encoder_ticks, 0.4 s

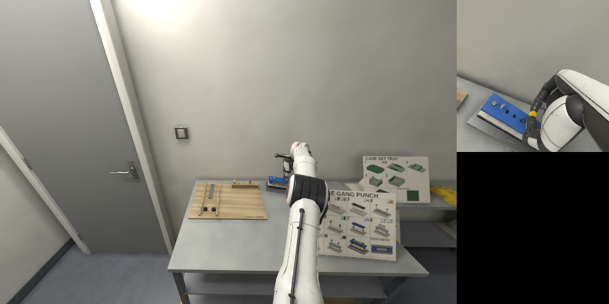R joints 38 50 52 -5 48 -24, 748 -479 133, 0 1 -100, 87 -50 0, 1, tips 25 49 154, 26 80 157, 9 63 92, -15 60 82, -31 59 74. Torso joints 510. Base. Camera 30 129 756, 85 -24 -46, -27 -96 0
2477,2622,2641,1994,2591,1770,1,25,49,154,26,80,157,9,63,92,-15,60,82,-31,59,74,510,0,0,2048

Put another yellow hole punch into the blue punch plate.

2476,2624,2644,1996,2584,1772,0,25,54,153,27,76,155,9,63,92,-15,60,81,-30,59,74,510,0,0,2048
